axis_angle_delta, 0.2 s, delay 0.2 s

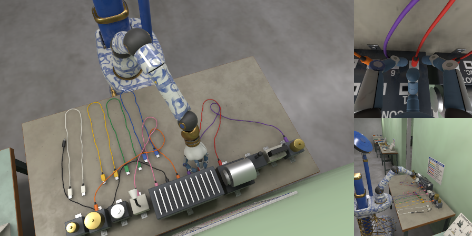R 705 144 49, 60 5 -80, 33 89 30, 32, tips 0 -22 141, 25 16 145, 18 -10 95. Base. Camera 866 -42 1086, -37 16 -92, 34 94 2

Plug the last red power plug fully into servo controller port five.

position: -0.5 0.0 -0.1; rotation: -0.06 0.60 -0.80 1.8; gripper: 3.3; thumb: 0.0 -0.2 -0.3; index: -0.1 0.0 0.0; middle: 0.0 0.0 0.0
base: 0.0 0.0 0.0
